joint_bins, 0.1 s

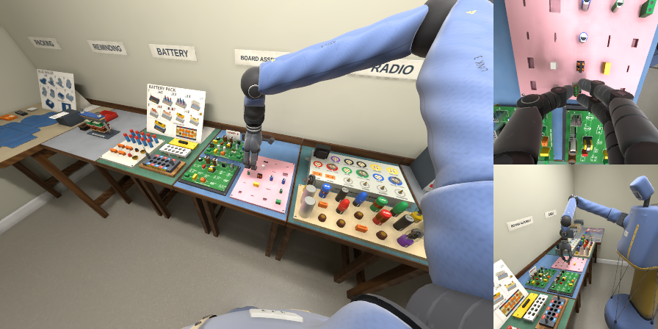R joints 115 30 -118 114 -69 14 18, 692 -112 902, -1 0 -100, -89 45 1, 5, tips 0 -14 177, 15 13 178, -15 13 178. Torso joints 603. Base. Head -7 43. Camera 139 -15 1423, 72 -9 -68, -12 -99 0

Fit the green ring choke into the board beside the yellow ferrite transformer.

126 120 131 126 130 126 135 0 128 128 128 128 128 128 128 128 128 128 128 128 128 128 128
